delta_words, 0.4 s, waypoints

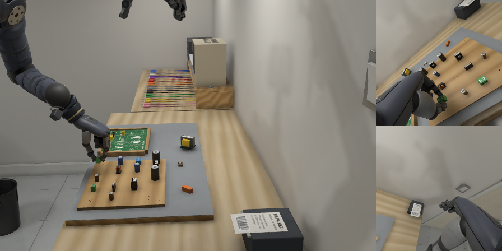R -72 57 813, 0 100 0, 96 0 -27, 96, tips 15 -12 123, 21 106 124, 4 106 125, -13 107 122, -28 104 102. L -284 505 1131, 0 100 0, -100 0 -5, 2, tips 15 -35 124, 16 -58 125, 7 -44 66, -10 -42 59, -22 -41 54. Camera 585, -1 34 94, 100 2 0

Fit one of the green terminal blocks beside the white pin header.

R right 0 L left 4 down 3 away 126 tipaway 0 close 2t501494498i501506498m500500500r500500500l500500501
